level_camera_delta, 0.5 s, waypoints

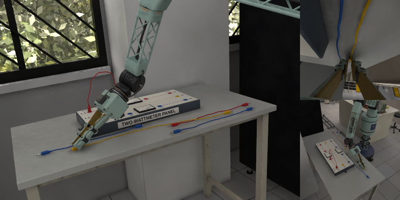R -331 493 1086, -68 59 -44, 55 0 -84, 11. Camera 521, -3 30 95, 100 9 0

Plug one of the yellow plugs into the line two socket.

R502424553537483473489
